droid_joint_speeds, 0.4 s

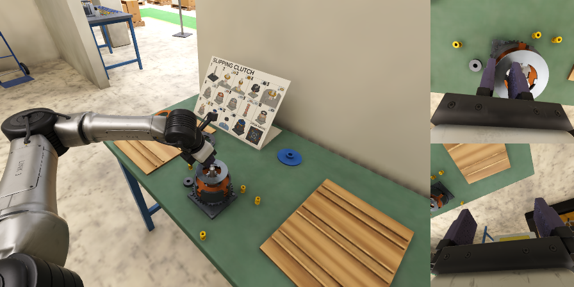R joints 129 7 -104 66 -52 99 -123, 534 1 436, 0 0 -100, 0 -100 0, 94. L joints 101 93 -102 125 -110 72 48, 416 483 151, 42 10 -90, 24 -97 0, 23. Torso joints 305. Base. Camera 203 72 613, 39 65 -65, 86 -52 0

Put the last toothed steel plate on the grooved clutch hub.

[0.00, 0.00, 0.00, 0.00, 0.00, 0.00, 0.00, 0.00, -0.06, 0.00, -0.04, 0.00, -0.06, -0.08, 0.03, 0.86, 0.000, 0.000, 0.000, 0.000]
